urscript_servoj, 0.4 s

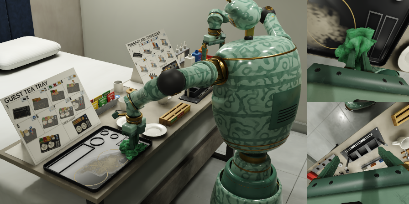R joints 126 36 -99 111 -104 107 -141, 452 -135 240, 0 0 -100, 0 100 0, 110. L joints 70 121 -95 127 100 -64 47, 213 525 36, 1 1 -100, 37 -93 -1, 15. Torso joints 243. Base. Camera -937 1249 903, 73 -52 -44, -58 -81 0
servoj([2.2046, 0.6314, -1.7291, 1.9429, -1.8171, 1.8668, -2.4558]) # right
rq_move(0) # right
servoj([1.2302, 2.1200, -1.6512, 2.2188, 1.7473, -1.1194, 0.8159]) # left
rq_move(221) # left
set_torso([0.243])
set_base([0.000, 0.000, 0.0000])

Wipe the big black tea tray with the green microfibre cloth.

servoj([2.2062, 0.6305, -1.7284, 1.9426, -1.8164, 1.8681, -2.4559]) # right
servoj([1.2374, 2.1590, -1.6931, 2.0617, 1.8560, -1.0757, 0.5655]) # left
rq_move(238) # left
